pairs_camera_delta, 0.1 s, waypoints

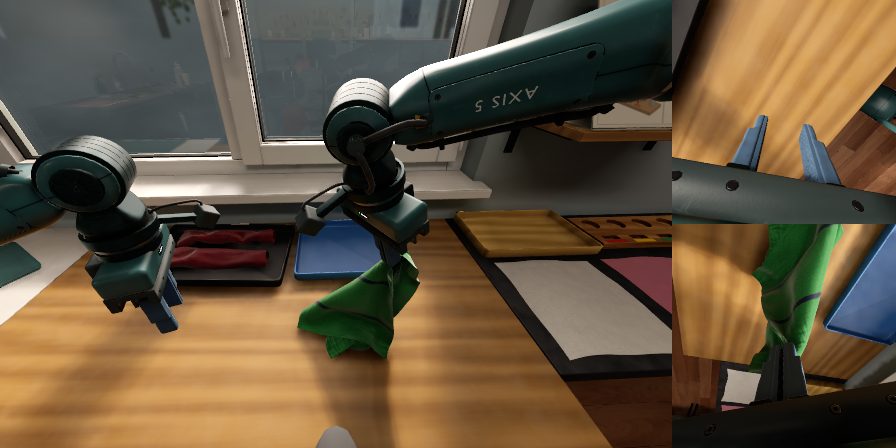R 81 47 374, 28 67 69, -57 -46 68, 2. L -238 124 359, 0 83 56, 35 53 -78, 36. Base. Head 0 34. Camera 456, 0 -83 -56

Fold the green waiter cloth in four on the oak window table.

R: position x=+31 y=+17 z=+31 rotation rx=+1.6 ry=-0.6 rz=-2.4 grip=-2 | L: position x=+0 y=+0 z=+0 rotation rx=+0.2 ry=+0.2 rz=+0.1 | base forward=+0 left=+0 turn_left=+0.0 | head pan=-0.1 tilt=-0.1
